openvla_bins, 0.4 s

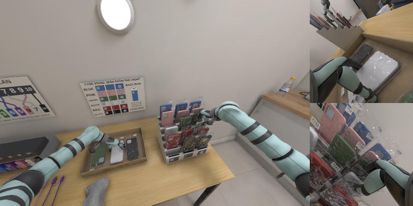R 280 116 625, -2 77 63, -24 -62 75, 13, tips 13 21 105, 21 49 106, 5 46 104. L -256 314 698, 3 82 57, -98 15 -16, 79, tips 13 6 104, 18 -85 106, 3 -86 105. Base. Head 6 32. Camera 674, -1 -82 -57

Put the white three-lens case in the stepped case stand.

128 128 127 128 128 128 179 128 117 127 127 141 127 127 150 126 128 128 128 128 128 128 199 128 128 128 128 128 128 128 128 129 128 128 128 128 128
